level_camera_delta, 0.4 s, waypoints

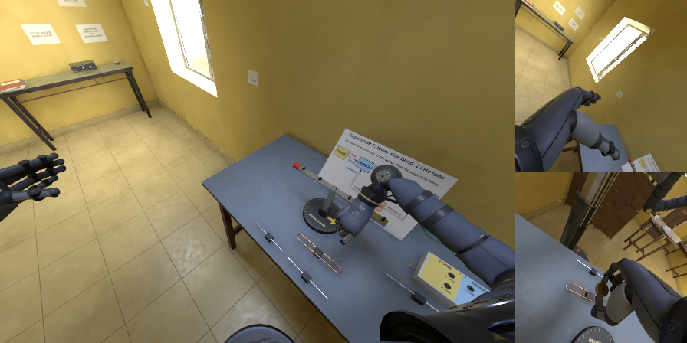R 288 585 280, 0 100 0, -76 0 -65, 12, tips 17 27 107, 18 64 108, 6 45 62, -10 43 56, -22 42 51. L -395 263 251, 79 11 60, 61 -4 -79, 96, tips 15 12 123, 21 -106 124, 4 -106 125, -13 -107 122, -28 -104 102. Base. Head -12 45. Camera 755, 0 71 70, 100 0 0

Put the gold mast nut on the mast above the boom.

R501458614500523497488t500505498i501492497m500499500r500500500l501499501 L498501500500500500500 B500500500
